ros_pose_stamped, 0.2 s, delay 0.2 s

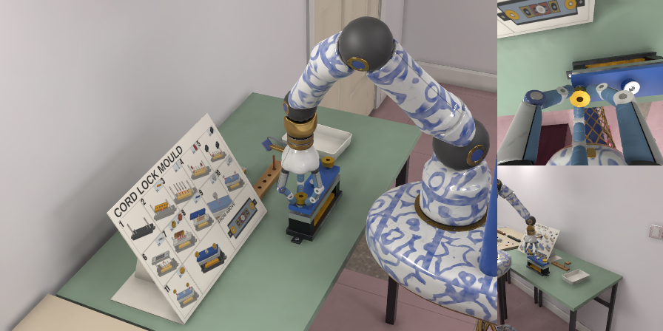R 409 26 117, 1 0 -100, -60 -80 -1, 25, tips 0 -19 146, 17 10 145, -20 9 146. Base. Camera -194 1316 1209, 41 -71 -57, -88 -46 -5
pose: {position: {x: 0.4086, y: 0.0260, z: 0.1170}, orientation: {x: -0.949, y: 0.316, z: -0.005, w: 0.004}}
gripper: {position: 0.0245}
thumb: {thumb_x: 0.0000, thumb_y: -0.0189, thumb_z: 0.1461}
index: {index_x: 0.0167, index_y: 0.0098, index_z: 0.1455}
middle: {middle_x: -0.0204, middle_y: 0.0095, middle_z: 0.1463}
base: {forward: 0.0000, left: 0.0000, turn_left: 0.000}

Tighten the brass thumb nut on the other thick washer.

pose: {position: {x: 0.4073, y: 0.0251, z: 0.1166}, orientation: {x: -0.703, y: 0.711, z: -0.004, w: -0.001}}
gripper: {position: 0.0099}
thumb: {thumb_x: 0.0000, thumb_y: -0.0051, thumb_z: 0.1393}
index: {index_x: -0.0003, index_y: 0.0045, index_z: 0.1368}
middle: {middle_x: -0.0019, middle_y: -0.0003, middle_z: 0.1367}
base: {forward: -0.0002, left: 0.0002, turn_left: 0.001}
